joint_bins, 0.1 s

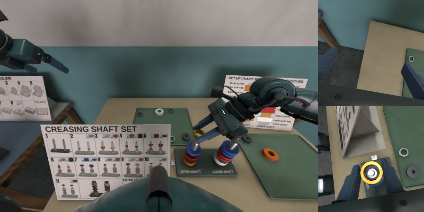R joints 78 70 -71 134 -72 66 -29, 324 -135 1051, 0 59 -81, 100 -1 0, 35. L joints 129 77 -104 105 -93 77 27, 502 409 1197, 61 0 -79, 0 -100 0, 110. Torso joints 424. Base. Head 0 41. Camera 113 0 1359, 75 0 -66, 0 -100 0

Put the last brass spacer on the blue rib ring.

125 128 126 129 124 125 128 56 128 128 128 128 128 128 128 255 128 128 128 128 128 128
